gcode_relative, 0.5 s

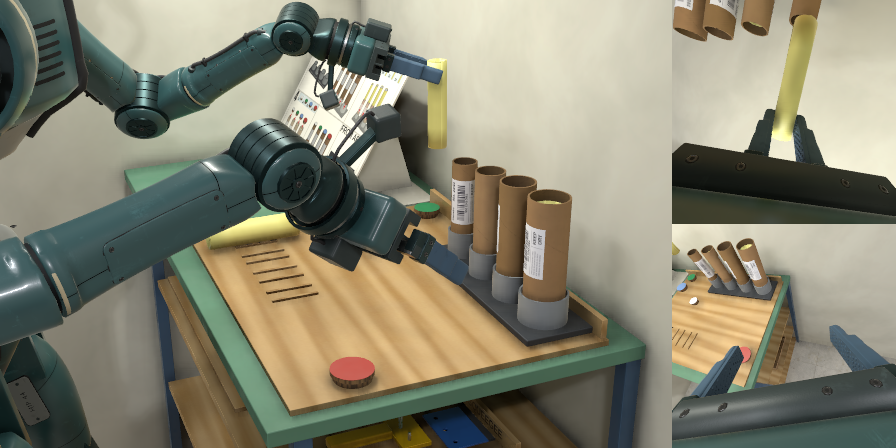R 474 -328 262, 64 44 -64, 57 -82 1, 110. L 639 183 306, 92 -25 -31, 26 96 0, 25. Base. Camera 265 -1173 656, 15 91 -38, 98 -17 -3

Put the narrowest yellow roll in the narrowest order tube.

T2 G91 G1 X38.8 Y-10.4 Z-16.4 A0.0 B0.0 C0.0 S20.0
